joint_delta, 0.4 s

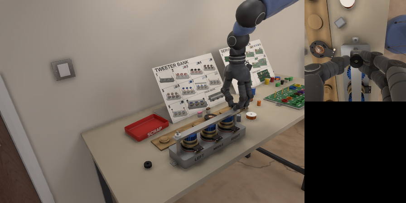R joints 131 32 -124 118 -66 26 7, 663 -149 995, -1 -1 -100, -97 26 1, 16, tips 0 -21 176, 15 18 177, -15 17 177. Torso joints 580. Base. Camera 296 594 1382, 71 -58 -40, -66 -74 -11

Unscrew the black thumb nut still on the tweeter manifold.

R524484464502537509058485t500536481i500472487m500473488 B500500500
